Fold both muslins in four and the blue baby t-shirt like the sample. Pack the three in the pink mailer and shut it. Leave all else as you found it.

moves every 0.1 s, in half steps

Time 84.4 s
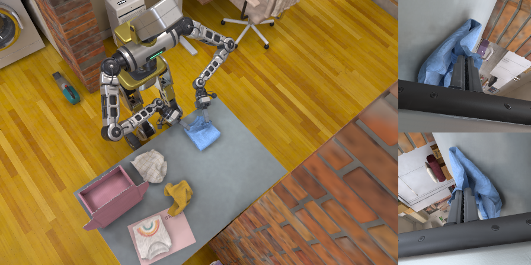C565 R519876427583533456477593528002e425839401 L542876439525534409522407471003e566846549

hold
hold
L500498500
hold
R502494500495500497500 L500494500493500497500
R502484498486500488500 L502484498484500488500
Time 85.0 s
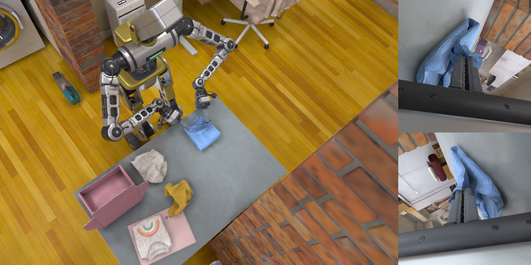C565 R519875427584531455479594526002e425839401 L542875439526530408521405475003e565847550

R502476498479500483500 L502476498479500483500
R503474495477500481500 L501474496477500481500e492510503
R505472493477500481500 L503474495477500481500e492510501
R507472491475500479500 L507472493475500481500
R507474493475500479500e510504502 L507472491475500479500
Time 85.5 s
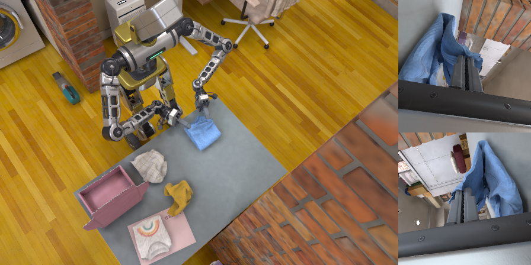C565 R521868425587505451497600504002e426842403 L543868437529505404503400496003e563850551

R507474491475500479500 L507472491475500479500
R507478491482500485500 L507478493482500485500
R503490495491500493500 L504490497491500493500
hold
L500500500
hold
